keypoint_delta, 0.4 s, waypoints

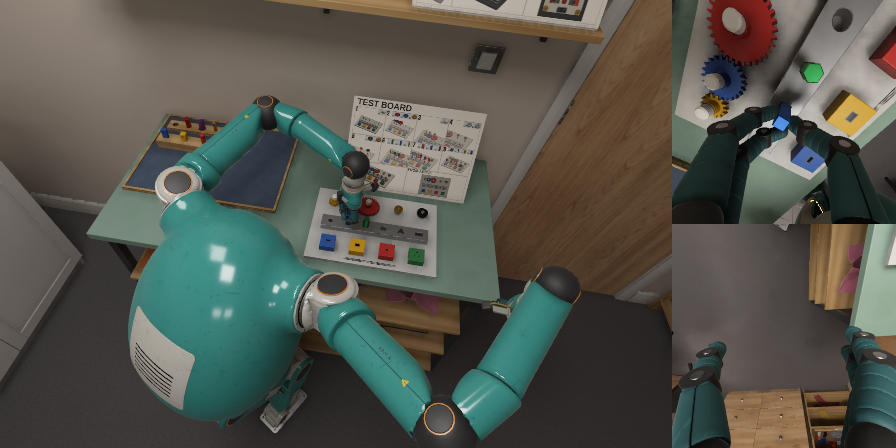R 400 811 313, 0 100 0, 17 0 99, 126, tips 0 -75 146, 12 74 147, -12 74 147. L 87 953 742, -1 100 6, 33 6 -94, 1, tips 0 11 145, 12 -13 147, -12 -2 144. Base. Camera 1824, 4 80 60, 100 -5 0

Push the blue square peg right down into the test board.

R500500500i500500500m500500500 L499513499500500506504501497t500494498i500512495m500501499 B500500500
